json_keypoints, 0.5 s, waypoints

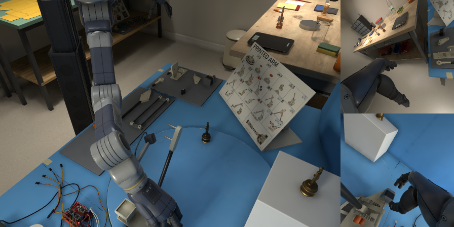R 262 -789 176, 1 1 -100, 79 -61 0, 48, tips 15 15 124, 24 78 126, 6 79 125, -10 40 66, -22 39 59. L 316 392 252, 0 0 -100, -100 0 0, 96, tips 15 12 123, 21 -106 124, 4 -106 125, -13 -107 122, -28 -104 102. Base. Camera 260 -1132 816, 6 76 -65, 100 -8 -1
{"right": {"points": [260.5, -790.1, 295.7, 235.0, -768.0, 175.6, 288.9, -809.6, 175.8], "thumb": [15.2, 15.3, 124.3], "index": [24.0, 78.3, 125.6], "middle": [6.3, 78.6, 125.0], "ring": [-10.0, 40.3, 65.7], "little": [-21.6, 39.4, 59.3]}, "left": {"points": [316.2, 391.1, 372.3, 258.4, 391.6, 252.2, 374.4, 391.5, 252.4], "thumb": [15.0, 12.0, 123.1], "index": [21.1, -105.7, 124.2], "middle": [4.0, -106.2, 125.3], "ring": [-12.6, -106.9, 121.5], "little": [-28.1, -104.4, 102.2]}, "base": [0.0, 0.0, 0.000]}

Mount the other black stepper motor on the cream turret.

{"right": {"points": [200.0, -669.0, 332.4, 174.7, -642.2, 212.5, 232.4, -687.9, 212.6], "thumb": [15.2, 12.6, 124.3], "index": [23.9, 81.2, 125.6], "middle": [6.3, 81.4, 125.0], "ring": [-10.1, 40.2, 65.0], "little": [-21.4, 39.4, 58.5]}, "left": {"points": [315.9, 391.4, 372.3, 258.2, 391.7, 252.1, 374.2, 391.7, 252.4]}, "base": [-0.1, -0.2, 0.000]}
